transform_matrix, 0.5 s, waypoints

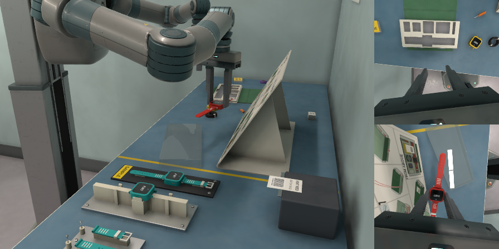R 540 -161 120, 0 0 -100, -85 52 0, 47. L 471 301 134, -1 0 -100, -1 -100 0, 60. Base. Camera 498 -1229 472, -5 93 -38, 100 5 -1
right matrix: -0.521 -0.854 -0.003 0.540 -0.854 0.521 -0.003 -0.161 0.004 0.001 -1.000 0.120; gripper: 0.047
left matrix: 1.000 -0.008 -0.007 0.471 -0.008 -1.000 0.001 0.301 -0.007 -0.001 -1.000 0.134; gripper: 0.060
base: 0.000 0.000 0.000

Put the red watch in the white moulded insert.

right matrix: -0.521 -0.854 -0.002 0.540 -0.854 0.521 -0.004 -0.160 0.005 -0.001 -1.000 0.120; gripper: 0.042
left matrix: 1.000 -0.009 -0.006 0.470 -0.009 -1.000 0.000 0.301 -0.006 0.000 -1.000 0.135
base: 0.011 0.011 0.270
